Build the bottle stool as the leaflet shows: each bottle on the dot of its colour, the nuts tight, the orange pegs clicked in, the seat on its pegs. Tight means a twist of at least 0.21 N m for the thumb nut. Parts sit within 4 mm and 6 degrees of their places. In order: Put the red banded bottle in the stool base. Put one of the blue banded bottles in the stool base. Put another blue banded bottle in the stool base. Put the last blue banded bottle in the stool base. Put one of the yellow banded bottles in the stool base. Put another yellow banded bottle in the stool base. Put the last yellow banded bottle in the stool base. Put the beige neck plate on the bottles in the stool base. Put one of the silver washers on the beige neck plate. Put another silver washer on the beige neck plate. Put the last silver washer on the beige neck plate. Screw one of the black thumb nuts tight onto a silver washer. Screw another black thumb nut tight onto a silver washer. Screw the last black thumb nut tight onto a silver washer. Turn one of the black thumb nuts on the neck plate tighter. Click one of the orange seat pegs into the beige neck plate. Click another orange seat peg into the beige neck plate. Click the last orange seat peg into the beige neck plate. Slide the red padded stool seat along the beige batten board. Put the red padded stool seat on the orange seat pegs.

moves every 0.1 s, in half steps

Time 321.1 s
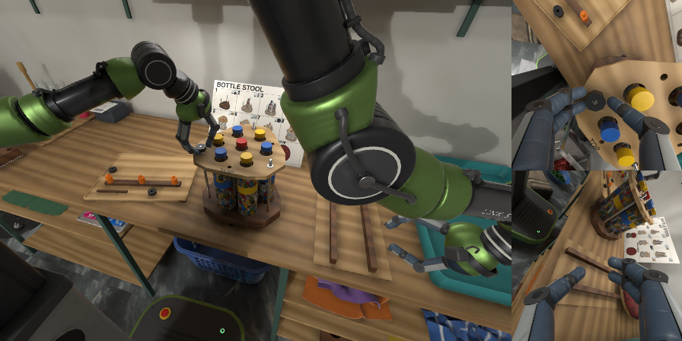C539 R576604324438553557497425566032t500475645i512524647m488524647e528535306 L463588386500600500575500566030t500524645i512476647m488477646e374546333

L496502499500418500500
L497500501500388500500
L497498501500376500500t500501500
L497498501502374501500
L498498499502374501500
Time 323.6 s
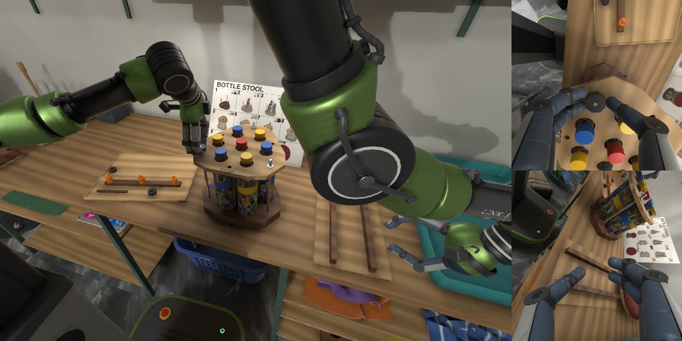C539 R576604324438553557497425566032t500475645i512524647m488524647e528535306 L462589386500600499508501600026t500522644i512478646m488478646e381546336

L498498499500374500500t500499500i500499500m500499500
L496498499499380502500t500500502i500503500m500503500
L496498499499414502500m500504500
L496498499499462502500t500499501
L499500497499528502500i500501500m500502499
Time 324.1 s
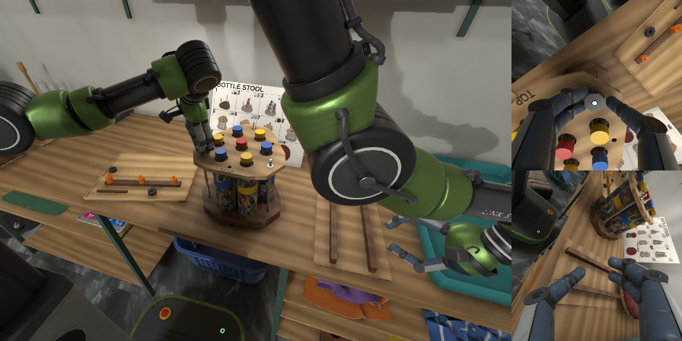C539 R576604324438553557497425566032t500475645i512524647m488524647e527535306 L462589386501600500439500579025t500521645i512480646m488479647e392545341

L498498499500580500500t500488495i500509497m500510496
L498498499500612500500t500478490i500517494m500518493
L496498499501622498500t500473486i500522491m500522491
L499498497503626499500i500522491m500523491
L497498497503628499500t500473486i500523490m500524490
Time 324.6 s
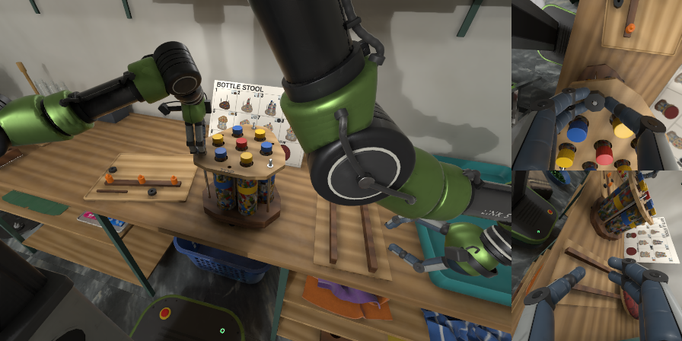C539 R576604324438553558497425566032t500475645i512524647m488524647e527536306 L463589386500600499509501600019t500518643i512482645m488482646e382546336

L497496497503628499500t500474487i500522491
L497496497501620496500t500480491i500516494m500517494
L496496499501586496500t500493497i500505498m500506498
Lt500501500i500499500m500499500
Lt500502500i500498500m500498500
